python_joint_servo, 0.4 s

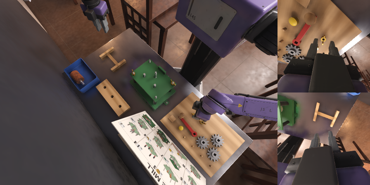R joints 120 58 74 101 -33 -118 48, 495 -278 261, 0 1 -100, 54 -84 -1, 28. L joints 126 79 37 135 -72 -87 17, 354 286 58, -1 0 -100, -88 -47 1, 36. Torso joints 778. Base. Camera 633 249 736, -16 -32 -93, -80 59 -6
right.servo_j([2.089, 1.017, 1.291, 1.761, -0.576, -2.064, 0.845])
right.gripper.move(0.028)
left.servo_j([2.197, 1.377, 0.652, 2.352, -1.254, -1.522, 0.304])
left.gripper.move(0.036)
torso.move(0.778)
base.move(0.000, 0.000, 0.000)

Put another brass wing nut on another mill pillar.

left.servo_j([2.131, 1.350, 0.624, 2.330, -1.360, -1.423, 0.278])
